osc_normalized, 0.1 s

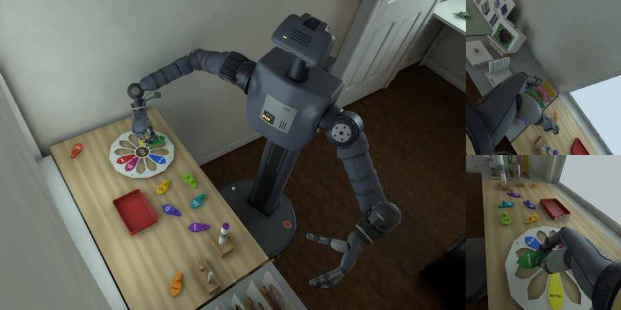R 276 -479 78, -16 39 -91, 89 46 4, 6, tips 16 35 125, 24 54 126, 6 58 125, -10 41 63, -21 40 57. L 520 348 447, 42 -79 -45, -73 -59 35, 96, tips 15 12 123, 21 -106 124, 4 -106 125, -13 -107 122, -28 -104 102. Base. Camera 992 291 1317, -56 -28 -78, -57 81 12

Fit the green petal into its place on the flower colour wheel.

[-0.010, -0.002, -0.043, 0.003, 0.003, 0.031, 1.00, 0.000, 0.000, 0.000, 0.000, 0.000, 0.000, 0.000, 0.000, 0.000, 0.000, 0.000, 0.000, 0.000, 0.000, 0.000, 0.000, 0.000, 0.000, 0.000, 0.000, 0.000, -1.00, 0.000, 0.000, 0.000, 0.000, 0.000, 0.000, 0.000, 0.000, 0.000, 0.000, 0.000, 0.000, 0.000, 0.000, 0.000, 0.000, 0.000, 0.000]
